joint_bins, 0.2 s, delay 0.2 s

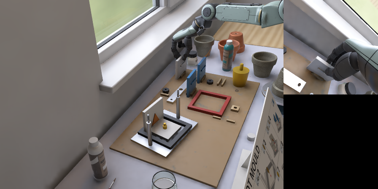R joints 21 21 63 13 -47 -21, 697 -182 863, 4 -1 -100, 99 -10 4, 6, tips 19 43 148, 30 69 149, 7 69 150, -13 49 71. Torso joints 811. Camera 320 1020 1478, 38 -75 -55, -91 -41 -7

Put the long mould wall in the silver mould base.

118 119 162 115 106 147 0 128 126 129 128 128 128 128 128 128 128 128 128 128
